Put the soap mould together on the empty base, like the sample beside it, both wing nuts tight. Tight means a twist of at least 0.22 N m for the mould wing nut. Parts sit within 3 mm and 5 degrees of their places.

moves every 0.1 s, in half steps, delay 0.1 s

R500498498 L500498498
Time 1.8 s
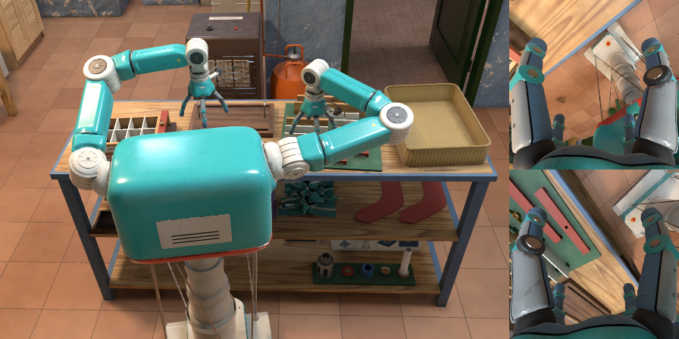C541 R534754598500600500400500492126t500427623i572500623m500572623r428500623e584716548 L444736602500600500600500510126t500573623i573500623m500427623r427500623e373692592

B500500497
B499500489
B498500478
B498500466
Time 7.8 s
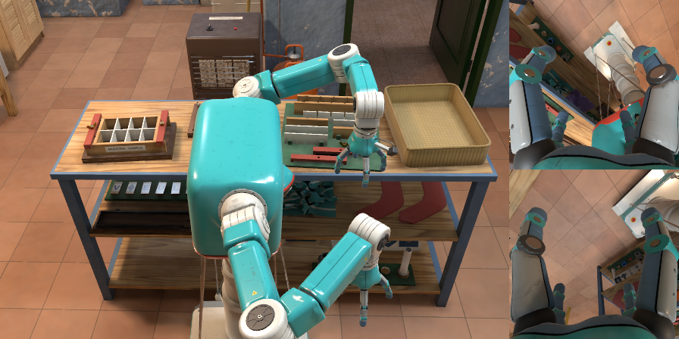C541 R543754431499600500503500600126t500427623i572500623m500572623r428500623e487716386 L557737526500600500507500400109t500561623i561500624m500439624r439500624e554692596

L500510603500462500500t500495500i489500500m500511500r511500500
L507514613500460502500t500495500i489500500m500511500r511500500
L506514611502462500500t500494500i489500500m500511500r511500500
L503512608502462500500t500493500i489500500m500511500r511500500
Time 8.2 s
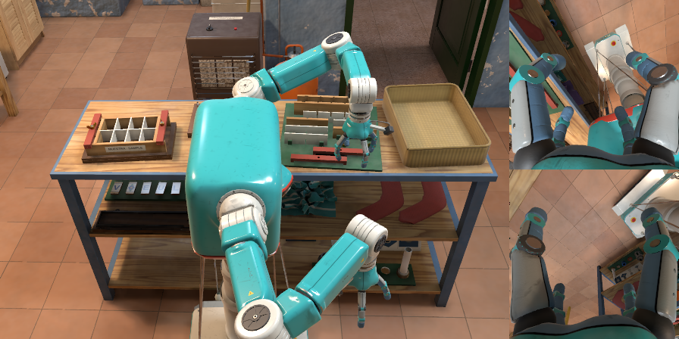C541 R542754430499600500503500600126t500427623i572500623m500572623r428500623e486715386 L558740548500600499534499406090t500554624i549500624m500451624r451500623e553694618

L502512610502462500500t500492500i488500500m500511500r512500500
L505514613500462500500t500491500i488500500m500512500r512500500
L504512610500462500500t500491500i488500500m500512500r512500500e442506595
L502512610502462500500t500490500i487500500m500513500r513500500e435504589
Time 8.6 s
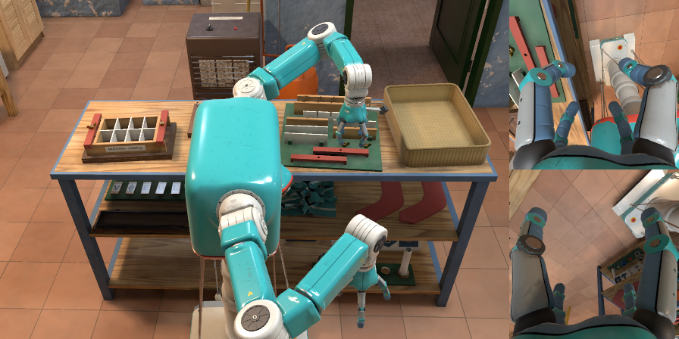C541 R542754430500600500503500600126t500427623i572500623m500572623r428500623e486716386 L559743572500600499560499420067t500544624i536500624m500464624r464500624e545696640

L502512610502462500500t500488500i494500500m500506500r506500500e431508582
L504512610500460500500t500487499i494500499m500506499r506500499e424510576
L506512611500460500500t500487499i496500499m500505499r504500499
L504512610502462500500t500494498i488500496m500512496r512500496
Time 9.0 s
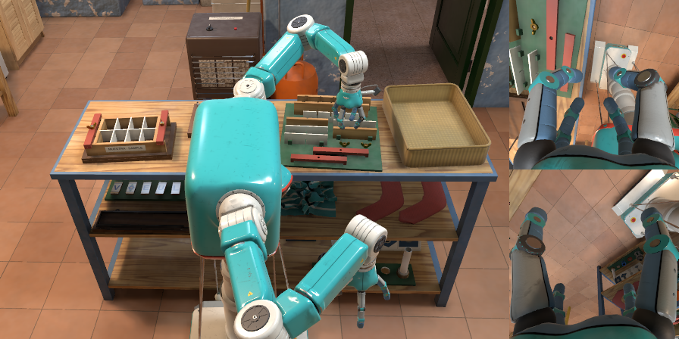C541 R541754430500600500503500600126t500427623i572500623m500572623r428500623e486716386 L561746599500600499583500444041t500528623i526500623m500474623r474500623e525698663

L503512608502462500500t500498500i498500500m500502500r502500500
L504512610502462499500t500496499i495500499m500505499r505500499
L504512610502462499500t500488496i487500494m500513494r513500494
L504512610500462500500t500500501i500500501m500500501r499500500
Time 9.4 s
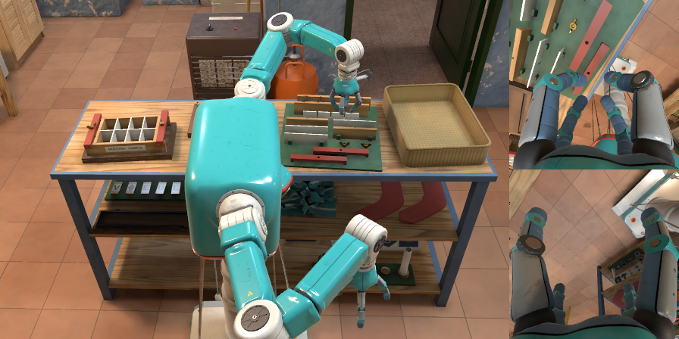C541 R541754430500600500503500600126t500427623i572500623m500572623r428500623e486716386 L562749620500600500594500466031t500524622i520500622m500480622r480500622e512700671

L504512610500462500500t500502502i506500502m500494502r494500502
L504512610500462500500
L504512608500462500500
L504512608502462500500
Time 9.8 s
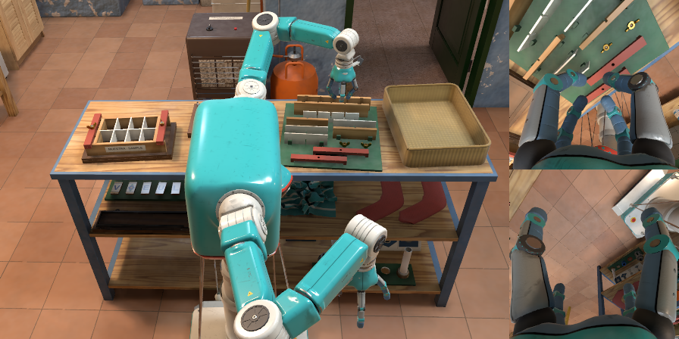C541 R541754430500600500503500600126t500427623i572500623m500572623r428500623e486716386 L563752644500600499600500495032t500523623i522500623m500478623r478500622e498701675

L504512610502462500500
L504512610500460498500
L504512608500460498500
L503512608502462500500
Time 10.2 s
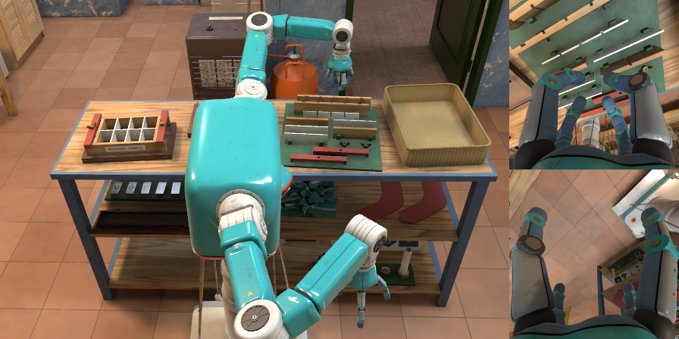C541 R541754430500600500503500600126t500427623i572500623m500572623r428500623e486716386 L565756668500600499597500525034t500524623i524500623m500476623r477500623e492701677

L504512608502462500500
L504514608500462500500
L504528594500468500500
L502544577502474499500e527512500
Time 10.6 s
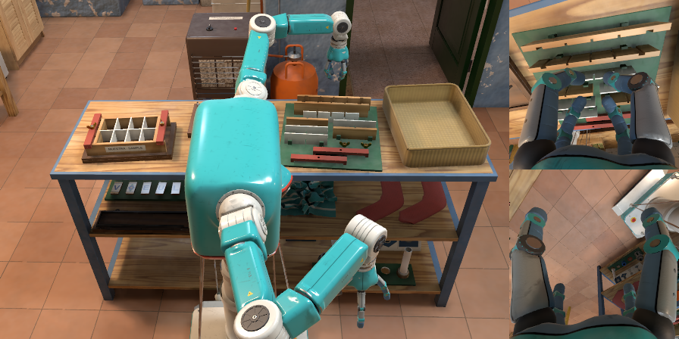C541 R541754430500600500503500600126t500427623i572500623m500572623r428500623e486716386 L566761694500600499585501553034t500524623i524500623m500476623r477500623e495704677

L501550548502482499500
L502542519
L499526504
L500506500500500500500
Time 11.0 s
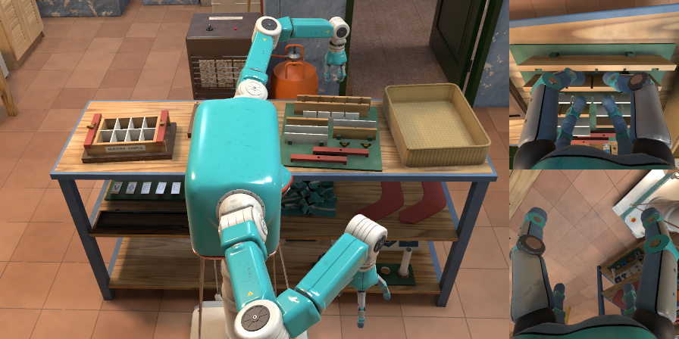C541 R541754430500600500503500600126t500427623i572500623m500572623r428500623e486716386 L566770701500600500580500560034t500524623i524500623m500476623r477500623e498706677

hold
hold
hold
hold
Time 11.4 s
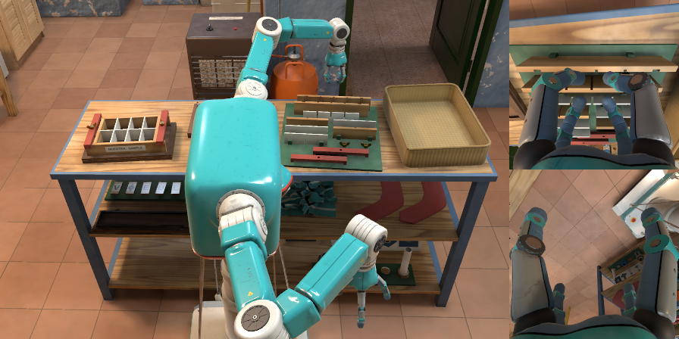C541 R541754430500600500503500600126t500427623i572500623m500572623r428500623e486716386 L566770701500600500580500560034t500524623i524500623m500476623r477500623e498706677

hold
L498496500
hold
L498496500
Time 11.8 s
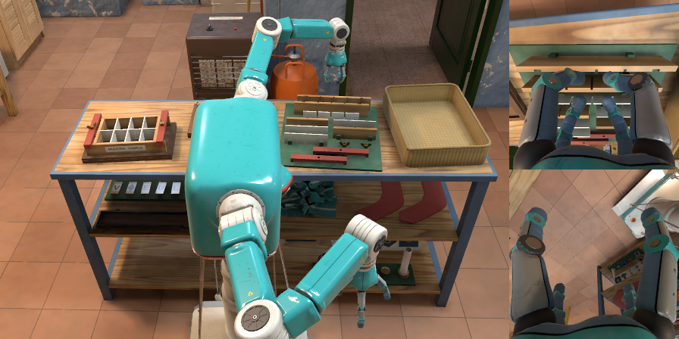C541 R541754430500600500503500600126t500427623i572500623m500572623r428500623e486716386 L566770701500600500580500560034t500524623i524500623m500476623r477500623e498706677

hold
hold
L500512500
L501530496
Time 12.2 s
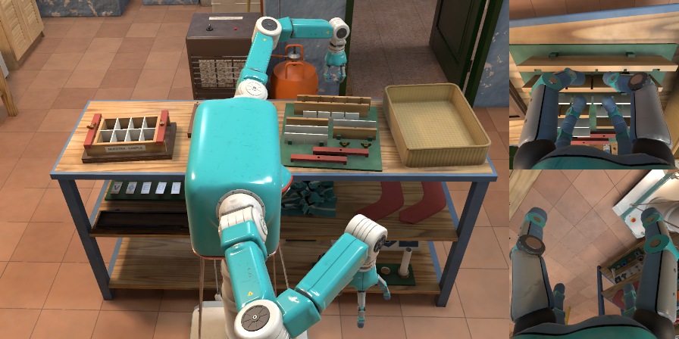C541 R541754430500600500503500600126t500427623i572500623m500572623r428500623e486716386 L566770700500600500580500560034t500524623i524500623m500476623r477500623e498706677

L503552495
L504564493
L501562494
L500550498
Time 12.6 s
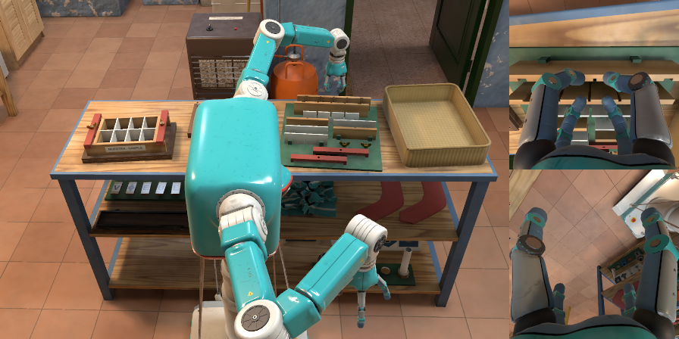C541 R542754430500600500503500600126t500427623i572500623m500572623r428500623e486716386 L567783699500600500580500560034t500524623i524500623m500476623r477500623e501710677

L500536500
L498524500
L498512500
hold
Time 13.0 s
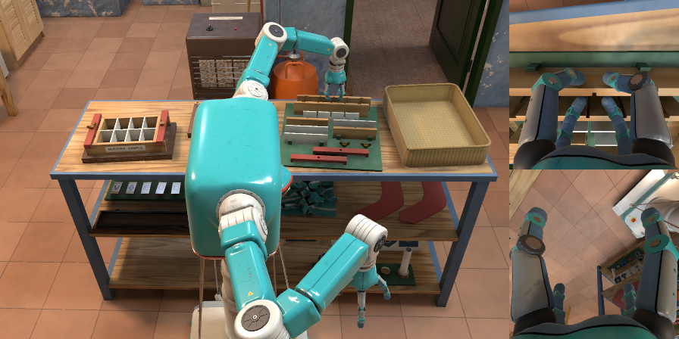C541 R541754430500600500503500600126t500427623i572500623m500572623r428500623e486716386 L567790699500600500580500560034t500524623i524500623m500476623r477500623e502712677

hold
hold
Lt500494499i496500500m500504500r504500500
hold
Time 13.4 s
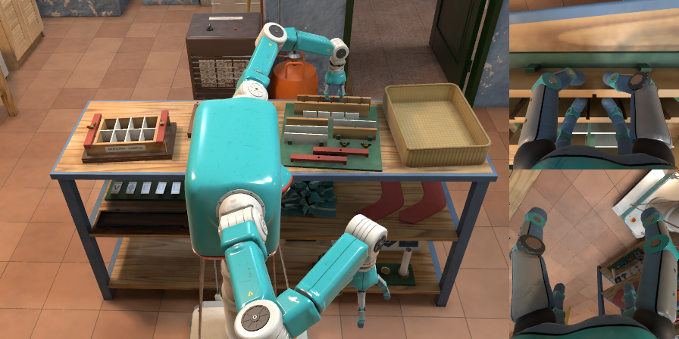C541 R541754430500600500503500600126t500427623i572500623m500572623r428500623e486716386 L567790699500600500580500560032t500522623i523500623m500477623r477500623e502712677

Lt500495500i496500500m500504500r504500500
Lt500496500i496500500m500504500r504500500
Lt500496500i496500500m500504500r504500500
Lt500495500i496500500m500504500r504500500
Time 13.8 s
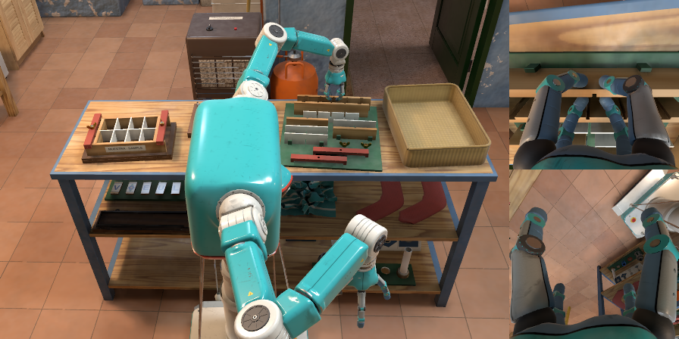C541 R541754430500600500503500600126t500427623i572500623m500572623r428500623e486716386 L567790699500600500580500560022t500517623i519500623m500481623r481500623e502712677

Lt500501500i495500500m500505500r505500500
Lt500501500i495500500m500501500r499500500
Li497500500m500499500r499500500
Lt500488495i487500493m500514493r514500493
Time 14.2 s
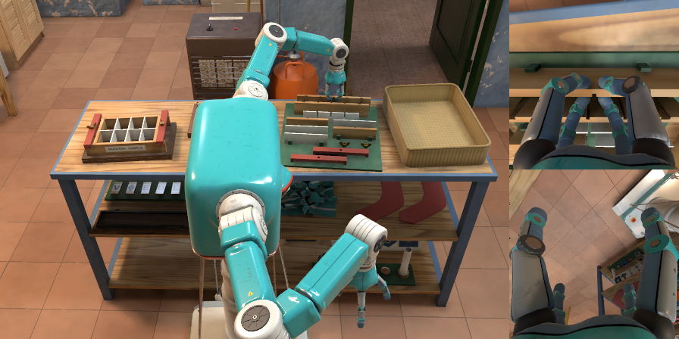C541 R541754430500600500503500600126t500427623i572500623m500572623r428500623e486716386 L567790699500600500580500560020t500517623i516500624m500483624r483500624e502712677

Lt500479488i474500482m500528482r528500482
Lt500474482i466500472m500535472r536500472
L500488500t500476484i468500474m500534474r533500474
L500474500t500477484
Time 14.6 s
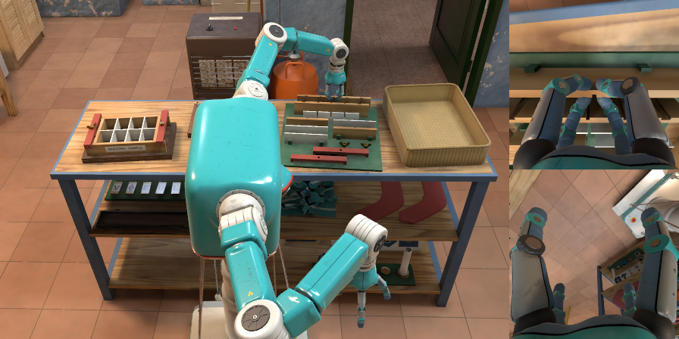C541 R541754430500600500503500600126t500427623i572500623m500572623r428500623e486716386 L567790699500600500580500560014t500512622i513500622m500485622r485500622e502712677

L500458500
L498444500
L498426500
L496406501500498500500
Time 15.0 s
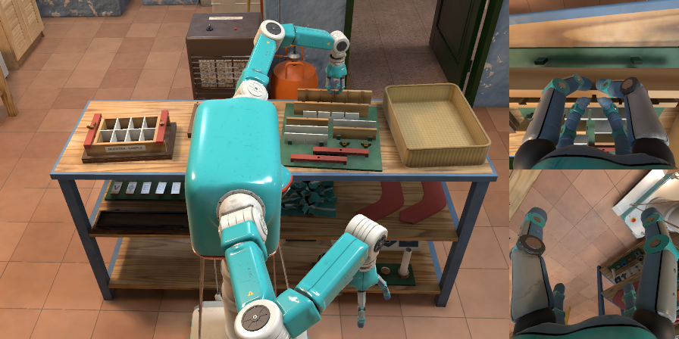C541 R542754430500600500503500600126t500427623i572500623m500572623r428500623e486716386 L567780699500600500580500560014t500512622i513500622m500485622r485500622e500710677

L481402510500494500500
L457416524500488500500
L445444530500484500500
L450472527500484500500
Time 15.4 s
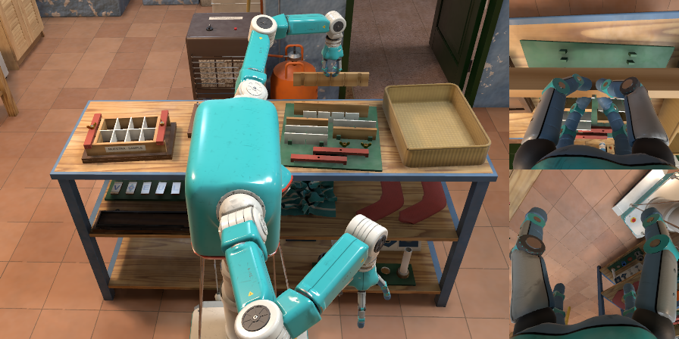C541 R541754430500600500503500600126t500427623i572500623m500572623r428500623e486715386 L560761703500600500575500566014t500512622i513500622m500485622r485500622e492703677

L465490516500490502500
L484498508
hold
hold
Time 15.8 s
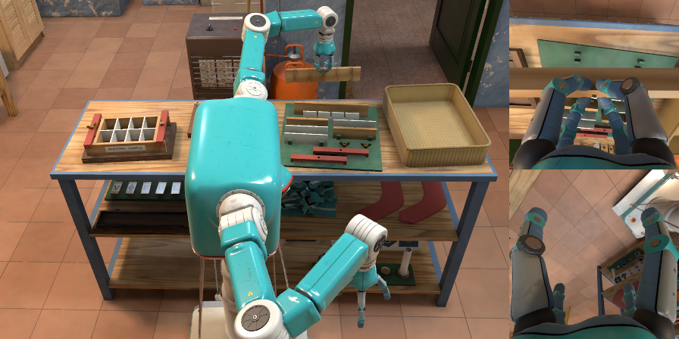C541 R541754430500600500503500600126t500427623i572500623m500572623r428500623e486716386 L555760706499600500572500569014t500512622i513500622m500485622r485500622e489702677

hold
R498498501 L500496502 B497498500
B491498499
B482498497
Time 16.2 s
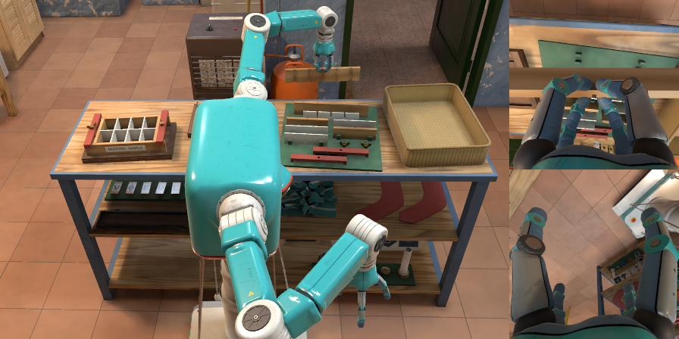C541 R541754431499600500502500600126t500427623i572500623m500572623r428500623e486716386 L553761707499600500572501570014t500512622i513500622m500485622r485500622e486702678

L492494500500498498500 B472499493
R494496501 Lt500478485i468499475m501534473r533499474 B463500487
B455500485
B448501484
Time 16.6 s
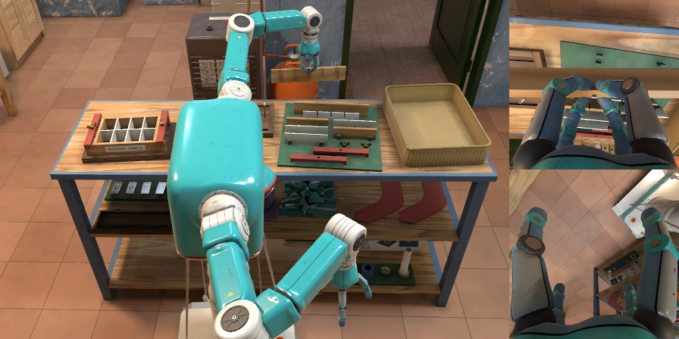C541 R528754432499600500502500600126t500427623i572500623m500572623r428500623e476715386 L539760707500600500570500571014t500512622i513500622m500485622r485500622e474702678

B442502483
Li468499475m501534473r533499474 B437502483
L496496501i468499475m501534473r533499474 B433502485
Li468499475m501534473r533499474 B432502485
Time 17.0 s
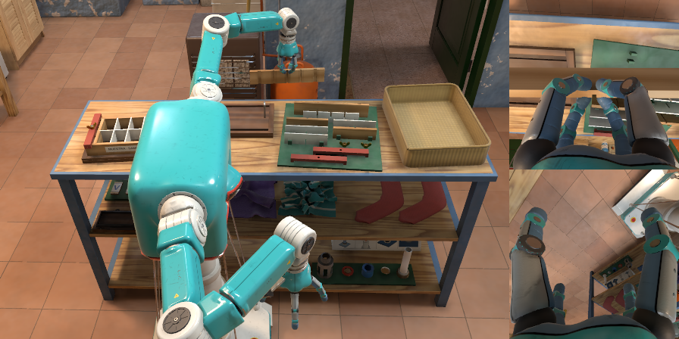C541 R501754431500600500503500600126t500427623i572500623m500572623r428500623e449716386 L516760706500600500572500570014t500512622i513500622m500485622r485500622e452702678

Li468499475m501534473r533499474 B432502486
Li468499475m501534473r533499474 B432502486
L498496500i468499475m501534473r533499474 B434502487
Li468498475m501534473r533498474 B439502488
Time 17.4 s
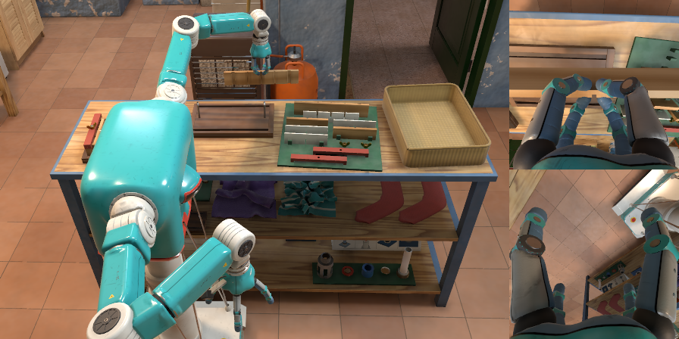C541 R465754431500600500506500600126t500427623i572500623m500572623r428500623e409716388 L487760706500600500573500568014t500512622i513500622m500485622r485500622e419702679

Li469498475m501534473r533498474 B445502490
Li469498475m501534473r533498474 B451502491
Li469498475m501534473r533498474 B458502493
Li469498475m501534473r533498474 B468502495
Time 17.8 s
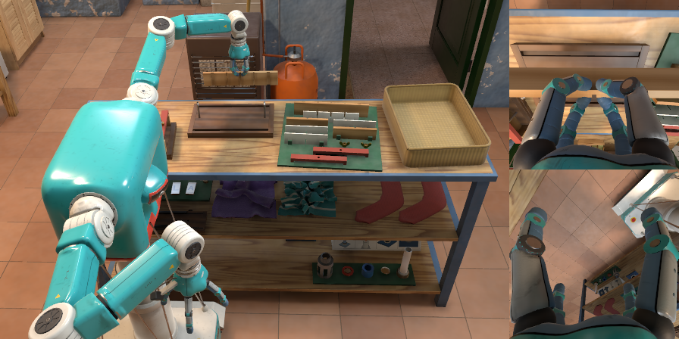C541 R441754431500600500508500600126t500427623i572500623m500572623r428500623e384716389 L469760705500600500575500566014t500512622i513500622m500485622r485500622e401702680

Li469498475m501534473r533498474 B477501496
Li469498475m501534473r533498474 B486501498
Li469498475m501534472r533498474
Li469498475m502534472r533498474
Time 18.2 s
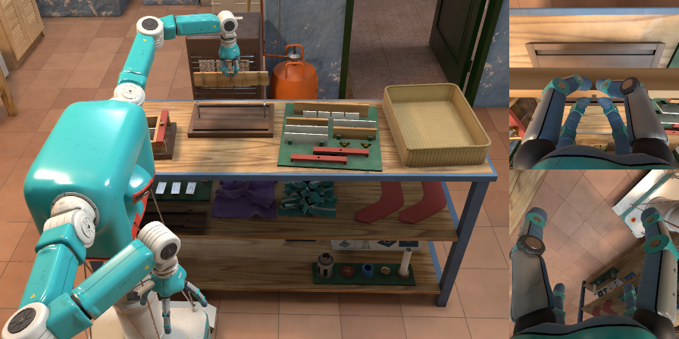C541 R434754431500600500508500600126t500427623i572500623m500572623r428500623e377716389 L463760705500600500575500566014t500512622i513500622m500485622r485500622e395702680

Li469498475m502534472r533498474
Li469498475m502534472r533498474
Li469498475m502534472r533498474
Li469498475m502534472r533498474
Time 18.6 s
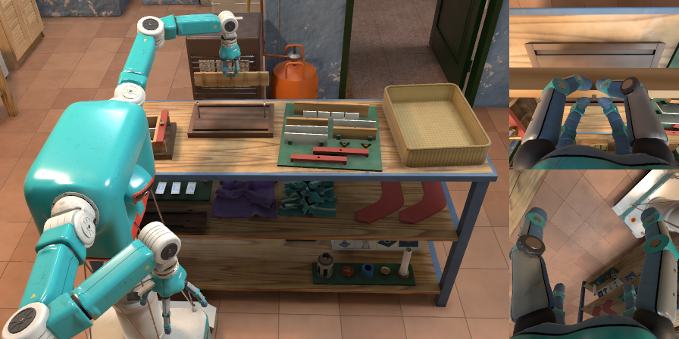C541 R434754431500600500508500600126t500427623i572500623m500572623r428500623e376716389 L463760705500600500575500566014t500512622i513500622m500485622r485500622e395702680

Li469498475m502534472r533498474
Li469498475m502534472r533498474
Li469498475m502534472r533498474
Li469498475m502534472r533498474
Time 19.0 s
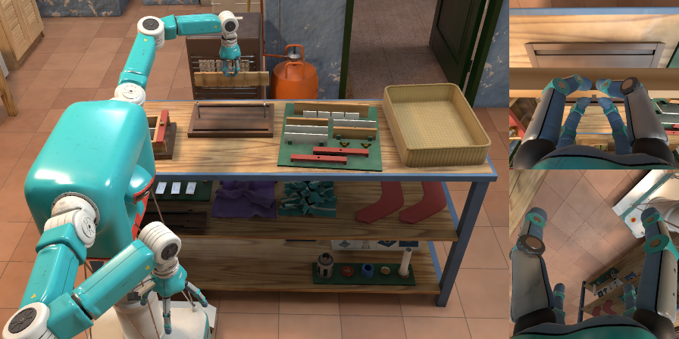C541 R434754431500600500509500600126t500427623i572500623m500572623r428500623e377716389 L463760705500600500575500566014t500512622i513500622m500485622r485500622e395702680

L500502500i469498475m502534472r533498474 B500500500
L498516500i469498475m502534472r533498474
L498536500i469498475m502534472r533498474
L500554502t501478485i469498475m502534472r533498474
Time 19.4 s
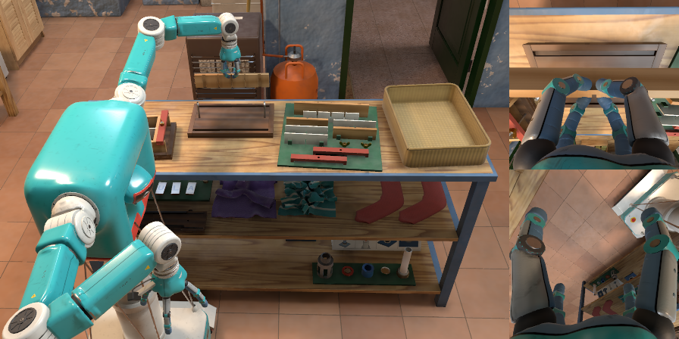C541 R434754431500600500509500600126t500427623i572500623m500572623r428500623e377716389 L463765705500600500575500566014t500512622i513500622m500485622r485500622e395703680

L500566502499500498500t501478485i469498475m502534472r533498474
L500572502t501478485i469498475m502534472r533498474
L498564500t501478485i469497475m502534471r533498474
L498548500t501478485i469497475m502534471r533498474
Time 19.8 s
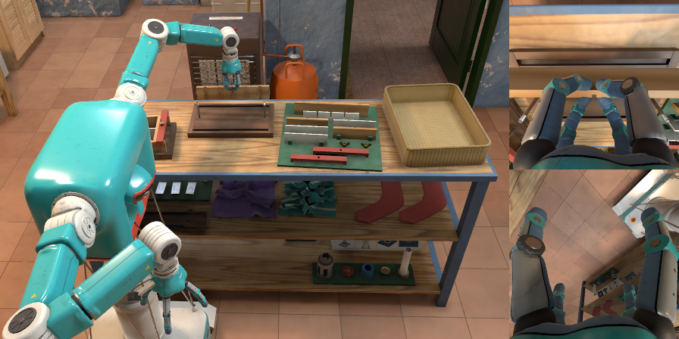C541 R434754431500600500509500600126t500427623i572500623m500572623r428500623e377716389 L464778705501600499575500566014t500512622i513500622m500485622r485500622e397705681

L500528500t501478485i469497475m502534471r533497474
L500510500t501478485i469497475m502534471r533497474
Lt501478485i469497475m502534471r533497474
Lt501478485i469497475m502534471r533497474
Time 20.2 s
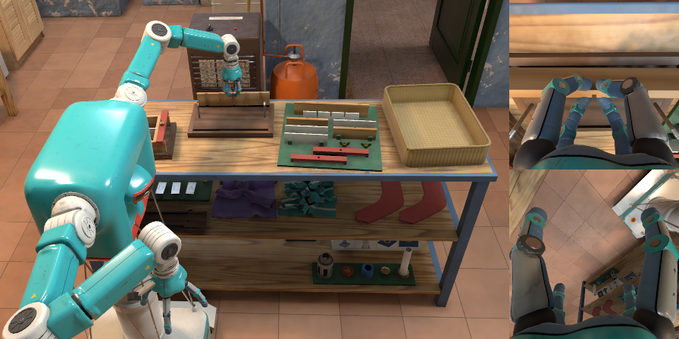C541 R434754431500600500509500600126t500427623i572500623m500572623r428500623e377716389 L464784705501600499575500566014t500512622i513500622m500485622r485500622e399707681

Lt501478485i469497475m502535471r533497474
L498498501t501478485i469497475m502535471r533497474
L498500501498500500500t501478485i469497475m502535471r533497474
L498502501496500499500t501478485i469497475m502534471r533497474
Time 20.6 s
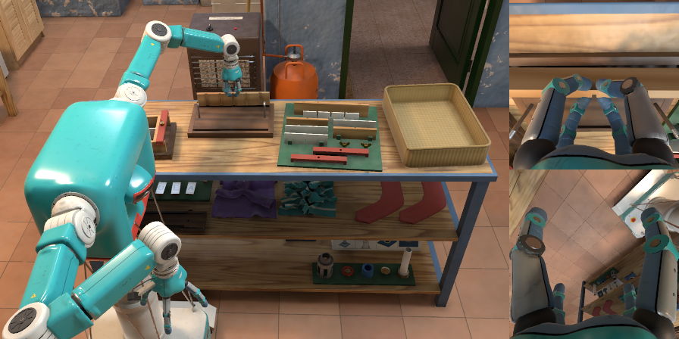C541 R434754431500600500509500600126t500427623i572500623m500572623r428500623e377716389 L464785705501600499575500566014t500512622i513500622m500485622r485500622e399707681

L498504500i469497475m502534471r533497474
L498504500i469497475m502535471r533497474
L496502499t501478486i469497475m502535471r533497474
L494502501t501479486i468497475m502535471r533497474
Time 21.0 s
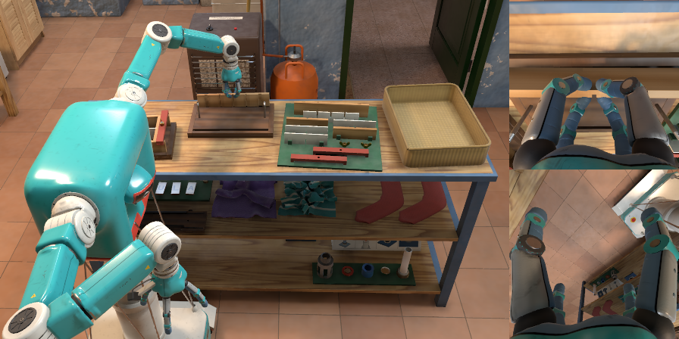C541 R434754431500600500509500600126t500427623i572500623m500572623r428500623e377716389 L463786705501600498575501566014t500512622i513500622m500485622r485500622e399708681

L496504501t501479486i468497475m502535471r533497474
L500506500501500502500t501478485i468497475m502534471r533497474
L502508500t501478485i468497475m502534471r533497474
L502508500500500502500i468497475m502534471r533497474
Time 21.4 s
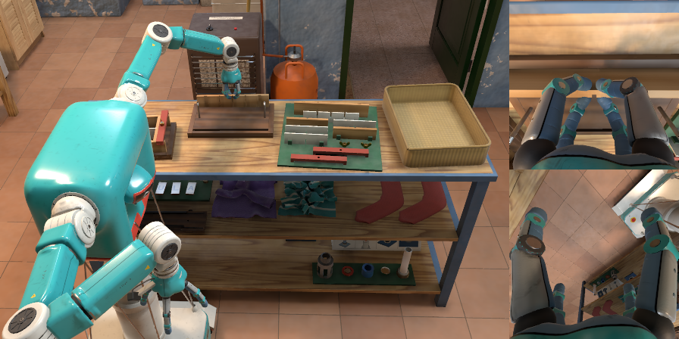C541 R434754431500600500509500600126t500427623i572500623m500572623r428500623e377716389 L463788705500600498575501566014t500512622i513500622m500485622r485500622e399708681

Li468497475m502534471r533497474
Li468497475m502534471r533497474
Lt501479486i469497476m502534472r533497475
Lt501479486i469497476m502534472r533497475
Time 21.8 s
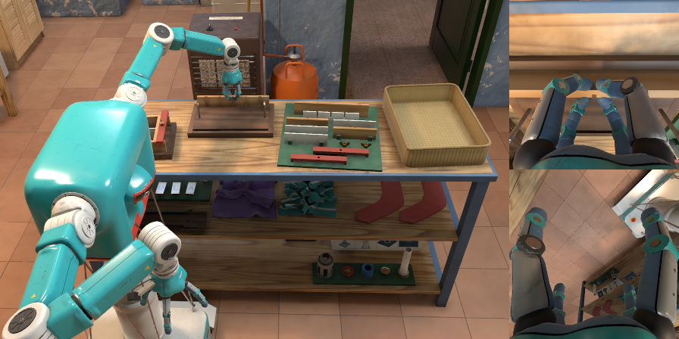C541 R434754431500600500509500600126t500427623i572500623m500572623r428500623e377716389 L463789706500600498575502566014t500512622i513500622m500485622r485500622e401709681

L498500500t500486492i479498487m502523485r522498486
Lt500498499i496500498m500504498r504500498
Lt500501500i501500500m500499500r499500500
Lt500502500i503500500m500498500r498500500
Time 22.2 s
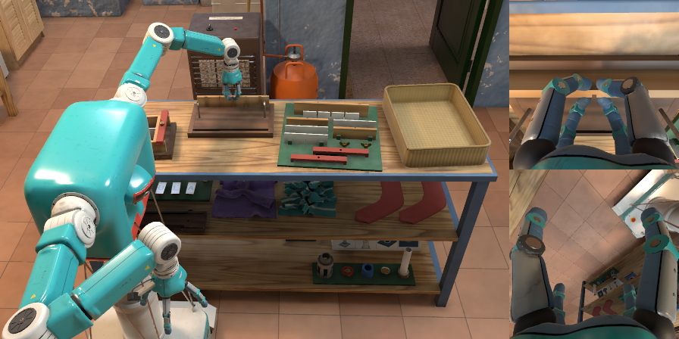C541 R434754431500600500509500600126t500427623i572500623m500572623r428500623e377716389 L463789705500600498575502566017t500514622i514500622m500484623r484500623e400709681

Lt500503500i503500500m500497500r497500500
Lt500506500i507500500m500494500r494500500
Lt500508500i509500500m500493500r492500500
Li507500500m500494500r494500500
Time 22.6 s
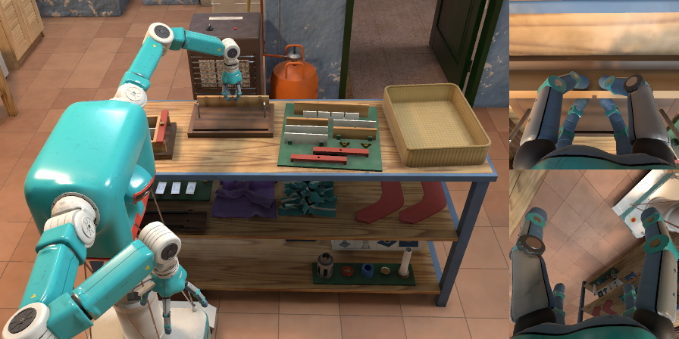C541 R434754431500600500509500600126t500427623i572500623m500572623r428500623e377716389 L463789705500600498575502566025t500519622i519500622m500480623r480500623e400709681

Li504500501m500497501r497500501
Lt500501501i501500501
L500490500
L500470500
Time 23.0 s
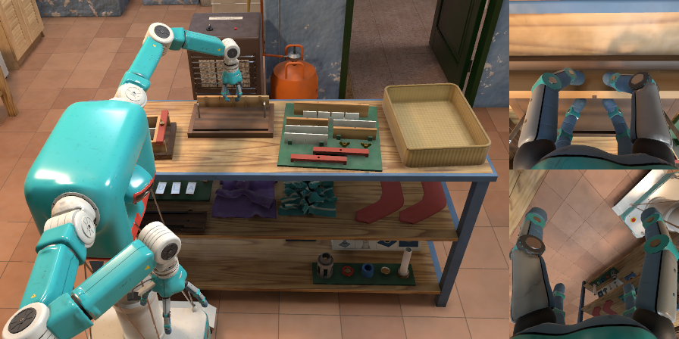C541 R434754431500600500509500600126t500427623i572500623m500572623r428500623e377716389 L463788705500600498575502566034t500524623i524500623m500476624r476500623e400709681

L502446499
L508424494
L524422485500502500500
L554444474502504500500
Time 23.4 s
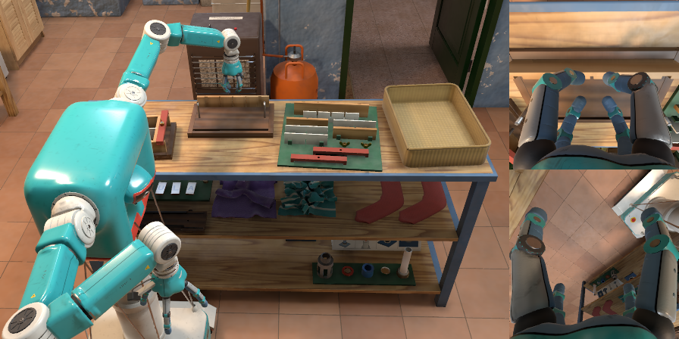C541 R434754431500600500509500600126t500427623i572500623m500572623r428500623e377716389 L466774704500600498576501565034t500523623i524500623m500476624r476500624e399706680

L579472462502506500500
L594490453502508500500
L589496456502508499500e578518476
L566498465502506499500
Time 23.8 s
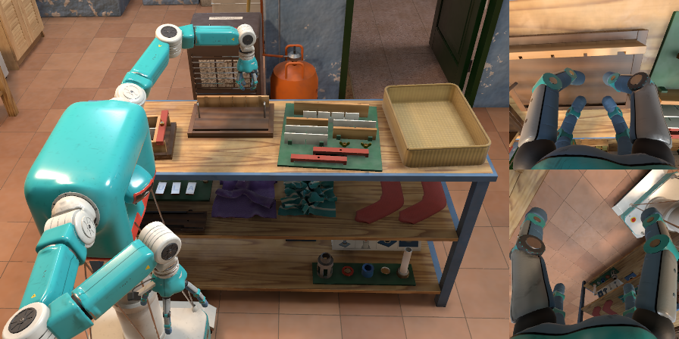C541 R434754431500600500509500600126t500427623i572500623m500572623r428500623e377716389 L484771695500600500579501561034t500523623i524500623m500476624r476500624e414710676

L541498477
L517498490
L504498499
hold
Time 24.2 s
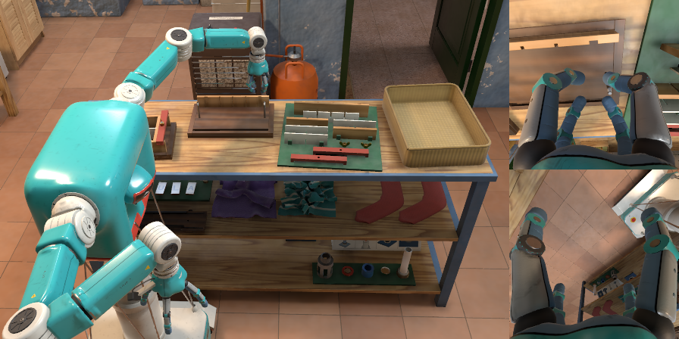C541 R434754431500600500509500600126t500427623i572500623m500572623r428500623e377716389 L490771692500600500580500560034t500523623i524500623m500476624r476500624e419711674

hold
hold
hold
L498498501
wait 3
B505500500
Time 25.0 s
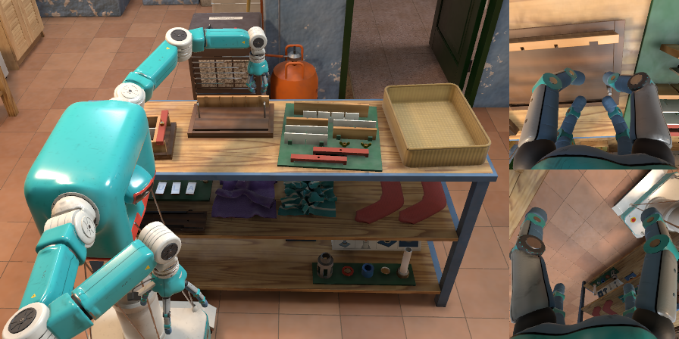C541 R434754431500600500509500600126t500427623i572500623m500572623r428500623e377716389 L490771692500600500580500560034t500523623i524500623m500476624r476500624e419711674

B514500500
B525500500
B536500501
B546500501
